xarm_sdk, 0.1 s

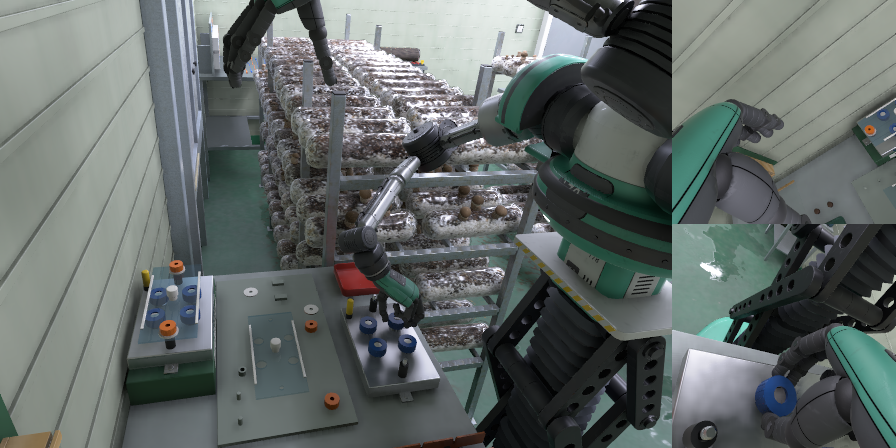R 259 -192 57, 0 1 -100, -92 39 0, 32, tips 15 22 124, 24 69 125, 6 69 125, -10 40 66, -22 39 59. L 533 -50 606, 0 0 -100, -100 0 0, 96, tips 15 12 123, 21 -106 124, 4 -106 125, -13 -107 122, -28 -104 102. Base. Camera 603 526 720, -22 -85 -48, -97 22 6
right.set_servo_cartesian([258.7, -191.7, 57.3, 179.9, 0.7, -112.8])
right.set_gripper_position(287)
right.move_thumb(14.8, 21.6, 124.2)
right.move_index(23.6, 69.2, 125.3)
right.move_middle(5.9, 69.0, 125.3)
right.move_ring(-10.2, 40.2, 65.6)
right.move_little(-21.6, 39.4, 59.0)
left.set_servo_cartesian([532.6, -49.9, 606.0, 180.0, 0.1, -90.0])
left.set_gripper_position(850)
left.move_thumb(15.0, 12.0, 123.1)
left.move_index(21.1, -105.7, 124.2)
left.move_middle(3.9, -106.2, 125.3)
left.move_ring(-12.6, -106.9, 121.5)
left.move_little(-28.1, -104.4, 102.2)
base.move(0.0, 0.0, 0.0)

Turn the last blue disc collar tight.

right.set_servo_cartesian([257.9, -191.7, 57.0, 179.9, 0.7, -135.3])
right.set_gripper_position(146)
right.move_thumb(15.8, 32.7, 122.2)
right.move_index(23.0, 63.9, 124.7)
right.move_middle(5.9, 64.7, 123.9)
right.move_ring(-10.2, 40.2, 62.7)
right.move_little(-20.7, 39.4, 56.1)
left.set_servo_cartesian([533.0, -50.2, 605.8, 179.9, 0.1, -90.0])
base.move(-0.1, -0.1, 0.0)
